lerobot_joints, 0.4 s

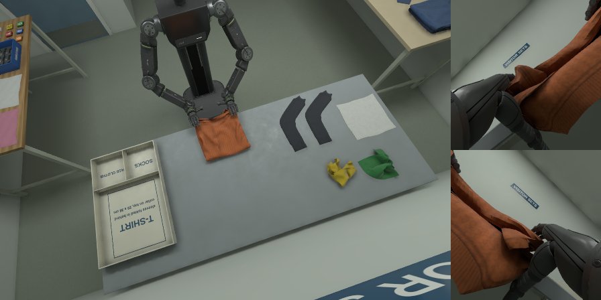R joints 27 29 -70 78 -87 -60 130, 586 -122 5, 92 6 -38, 38 3 93, 81, tips 13 -27 93, 17 106 94, 3 106 95, -11 106 92, -25 101 74. L joints 28 26 -72 74 -87 -61 131, 587 107 -3, 92 -7 -37, -37 2 -93, 81, tips 13 27 93, 18 -106 94, 3 -106 95, -11 -106 92, -24 -100 76. Torso joints 710. Base. Camera 1242 -68 1187, -35 5 -93, 31 95 -7
{"right_j1.pos": 27.1, "right_j2.pos": 28.6, "right_j3.pos": -69.9, "right_j4.pos": 77.5, "right_j5.pos": -87.0, "right_j6.pos": -59.7, "right_j7.pos": 130.1, "right_grip.pos": 100, "right_thumb_x.pos": 12.5, "right_thumb_y.pos": -27.2, "right_thumb_z.pos": 93.1, "right_index_x.pos": 17.4, "right_index_y.pos": 105.6, "right_index_z.pos": 93.6, "right_middle_x.pos": 3.2, "right_middle_y.pos": 106.3, "right_middle_z.pos": 95.2, "right_ring_x.pos": -10.7, "right_ring_y.pos": 106.3, "right_ring_z.pos": 91.7, "right_little_x.pos": -24.6, "right_little_y.pos": 101.3, "right_little_z.pos": 74.2, "left_j1.pos": 28.4, "left_j2.pos": 26.0, "left_j3.pos": -72.5, "left_j4.pos": 74.1, "left_j5.pos": -87.0, "left_j6.pos": -61.5, "left_j7.pos": 131.3, "left_grip.pos": 100, "left_thumb_x.pos": 12.7, "left_thumb_y.pos": 27.2, "left_thumb_z.pos": 93.4, "left_index_x.pos": 17.8, "left_index_y.pos": -105.8, "left_index_z.pos": 93.8, "left_middle_x.pos": 3.0, "left_middle_y.pos": -105.9, "left_middle_z.pos": 95.2, "left_ring_x.pos": -10.9, "left_ring_y.pos": -105.7, "left_ring_z.pos": 92.4, "left_little_x.pos": -24.3, "left_little_y.pos": -100.4, "left_little_z.pos": 75.5, "t1.pos": 710.1, "forward.pos": 0.0, "left.pos": 0.0, "turn_left.pos": 0.0}

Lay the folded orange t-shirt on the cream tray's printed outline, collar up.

{"right_j1.pos": 26.3, "right_j2.pos": 29.3, "right_j3.pos": -69.8, "right_j4.pos": 79.5, "right_j5.pos": -86.8, "right_j6.pos": -60.1, "right_j7.pos": 128.9, "right_grip.pos": 100, "right_thumb_x.pos": 12.6, "right_thumb_y.pos": -17.9, "right_thumb_z.pos": 99.5, "right_index_x.pos": 17.4, "right_index_y.pos": 85.2, "right_index_z.pos": 105.1, "right_middle_x.pos": 3.3, "right_middle_y.pos": 85.3, "right_middle_z.pos": 104.7, "right_ring_x.pos": -10.6, "right_ring_y.pos": 86.8, "right_ring_z.pos": 102.1, "right_little_x.pos": -23.8, "right_little_y.pos": 85.9, "right_little_z.pos": 86.8, "left_j1.pos": 27.6, "left_j2.pos": 27.0, "left_j3.pos": -72.3, "left_j4.pos": 76.4, "left_j5.pos": -86.8, "left_j6.pos": -61.9, "left_j7.pos": 130.1, "left_grip.pos": 100, "left_thumb_x.pos": 12.7, "left_thumb_y.pos": 16.7, "left_thumb_z.pos": 99.9, "left_index_x.pos": 17.7, "left_index_y.pos": -84.7, "left_index_z.pos": 105.4, "left_middle_x.pos": 3.0, "left_middle_y.pos": -86.1, "left_middle_z.pos": 105.5, "left_ring_x.pos": -10.9, "left_ring_y.pos": -86.0, "left_ring_z.pos": 101.8, "left_little_x.pos": -23.5, "left_little_y.pos": -83.3, "left_little_z.pos": 88.4, "t1.pos": 710.1, "forward.pos": -0.1, "left.pos": 0.0, "turn_left.pos": 0.0}
